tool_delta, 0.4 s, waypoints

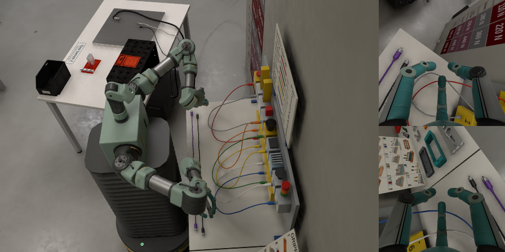R -81 1613 754, 30 68 -67, -28 73 62, 28, tips 0 -22 147, 19 11 146, -19 11 147. L -97 1596 1460, 27 68 69, 25 -74 63, 28, tips 0 22 147, 19 -11 147, -19 -11 147. Base. Camera 2553, -8 78 62, 99 11 0

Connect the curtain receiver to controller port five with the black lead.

R544522537502523521501t500500500i501500501m500500500 L538455537499524479501t500500500i500500500m500500500 B500500500
